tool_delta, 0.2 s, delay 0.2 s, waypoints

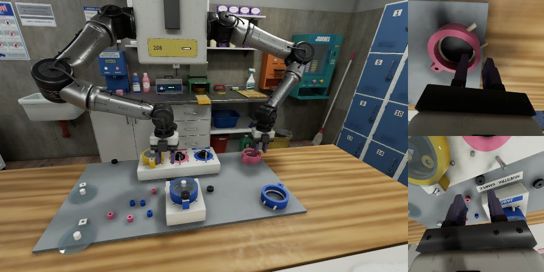R -136 383 615, 0 100 0, 100 0 0, 41. L 282 437 807, 0 100 0, 100 0 3, 29. Base. Camera 504, 1 42 91, 100 -2 0

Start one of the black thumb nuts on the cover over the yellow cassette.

R491509532500500489500 L500500499 B500500500
